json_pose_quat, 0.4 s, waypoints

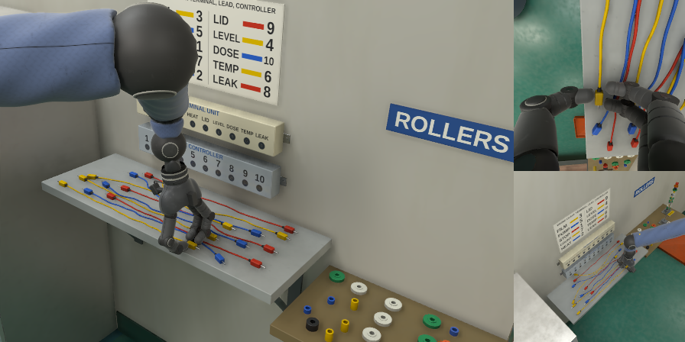R 798 -305 5, 11 -12 -99, 98 15 9, 15, tips 0 -20 159, 15 18 160, -15 18 160. Base. Camera 162 -1105 697, 66 61 -43, 70 -72 5
{"arm": {"position": [0.798, -0.305, 0.005], "rotation": [0.081, 0.652, 0.754, -0.010], "gripper": 0.015, "thumb": [0.000, -0.020, 0.159], "index": [0.015, 0.018, 0.160], "middle": [-0.015, 0.018, 0.160]}, "base": [0.000, 0.000, 0.000]}

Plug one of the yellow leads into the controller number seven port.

{"arm": {"position": [0.797, -0.304, 0.007], "gripper": 0.006, "thumb": [0.000, -0.018, 0.159], "index": [0.015, 0.010, 0.160], "middle": [-0.015, 0.015, 0.160]}}
